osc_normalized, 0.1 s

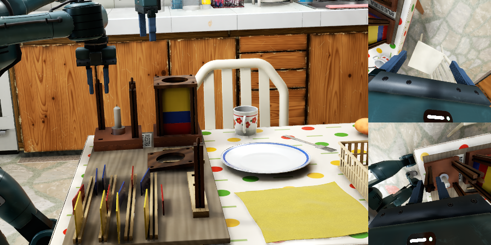R 343 140 161, 0 0 -100, 100 5 0, 31. L 487 371 279, 1 0 -100, -26 97 0, 110. Base. Camera 515 -1469 532, 4 96 -29, 100 -5 -3

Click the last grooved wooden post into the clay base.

[0.003, -0.014, 0.087, 0.000, 0.000, 0.000, 0.43, 0.000, 0.000, 0.000, 0.000, 0.000, 0.000, -1.00, 0.000, 0.000, 0.000]
